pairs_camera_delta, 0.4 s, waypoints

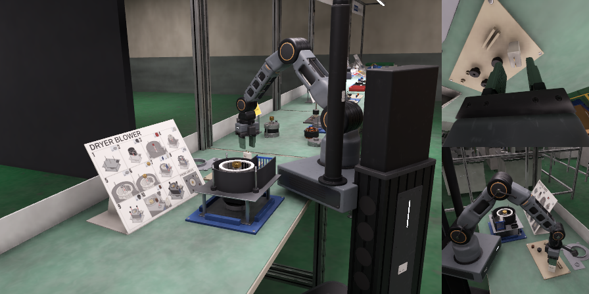R 120 -9 1752, 3 96 27, 88 -15 44, 39. Base. Camera 550, -3 -96 -26

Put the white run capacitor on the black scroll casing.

position x=+1 y=+42 z=+11 rotation rx=-0.4 ry=+0.4 rz=+0.3 | base forward=+0 left=+0 turn_left=+0.0
